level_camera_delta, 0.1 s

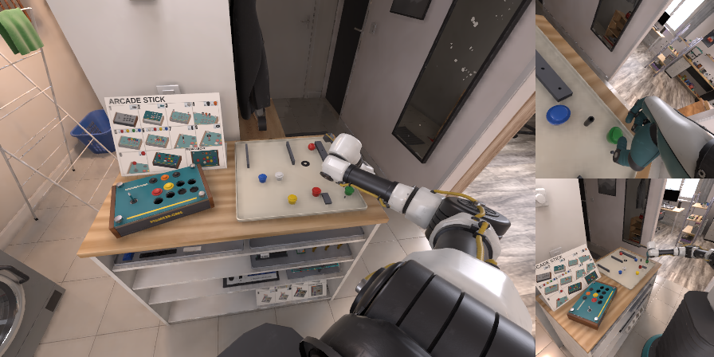R 314 558 566, 0 100 0, 92 0 39, 15, tips 17 26 106, 17 68 107, 6 43 74, -10 41 66, -21 39 60. Base. Head -38 42. Camera 611, 1 69 73, 100 -1 0

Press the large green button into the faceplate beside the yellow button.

R500524497500500499501t500500500i500501500m500500500r500500500l499500499 B500500500
